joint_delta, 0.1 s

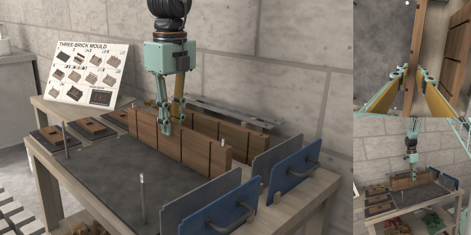R joints 2 38 109 0 33 -86, 756 -25 109, -1 0 -100, 99 -10 -1, 23. Torso joints 158. Base. Camera 164 -610 448, 68 65 -35, 69 -73 -2

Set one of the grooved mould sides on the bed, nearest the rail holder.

R500501500500498500491 B500500500
